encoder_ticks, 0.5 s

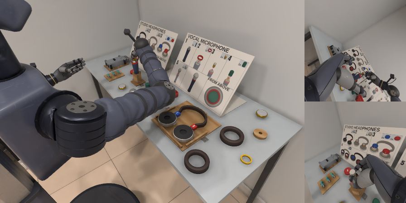R joints 69 4 -62 68 -130 51 -112, 669 150 173, -3 68 -73, 100 5 2, 4, tips 20 33 123, 16 60 125, 7 45 63, -10 43 56, -22 42 51. L joints -28 16 35 131 97 -32 38, 417 329 204, 61 -78 16, -79 -62 2, 96, tips 15 12 123, 21 -106 124, 4 -106 125, -13 -107 122, -28 -104 102. Torso joints 643. Base. Camera -62 -545 637, 60 50 -62, 58 -81 -9
2837,2099,1341,2818,570,2624,775,4,20,33,123,16,60,125,7,45,63,-10,43,56,-22,42,51,1729,2235,2450,3535,3154,1684,2475,96,15,12,123,21,-106,124,4,-106,125,-13,-107,122,-28,-104,102,643,0,0,2048

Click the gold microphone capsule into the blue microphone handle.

2853,2095,1349,2821,579,2656,778,0,21,70,104,24,22,103,7,45,63,-10,43,55,-21,42,51,1728,2235,2452,3537,3154,1684,2476,96,15,12,123,21,-106,124,4,-106,125,-13,-107,122,-28,-104,102,643,0,0,2048
